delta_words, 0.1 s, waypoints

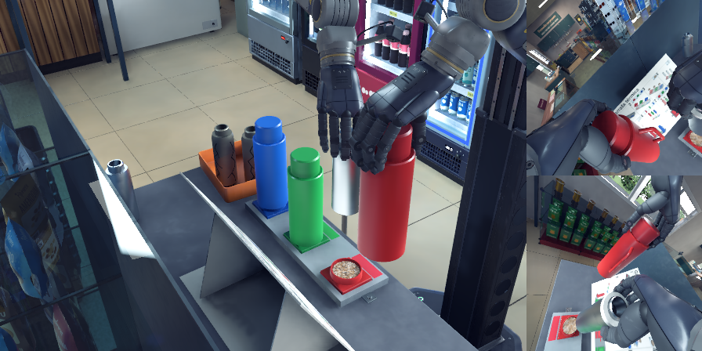R 124 502 844, 0 100 0, 0 0 -100, 50, tips 15 14 124, 22 80 125, 4 78 125, -12 73 122, -28 75 109. L 159 419 673, 0 100 0, 96 0 28, 68, tips 15 -5 125, 21 -89 126, 4 -88 125, -12 -82 121, -28 -84 109. Base. Camera 844, -3 55 83, 100 6 0

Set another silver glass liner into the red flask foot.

R right 5 down 77 near 2 ccw 4 close 14t503522496i499488498m500493498l500500500 L right 1 close 15t501475498i499516500m500510499r500499500l500500501 B500500500
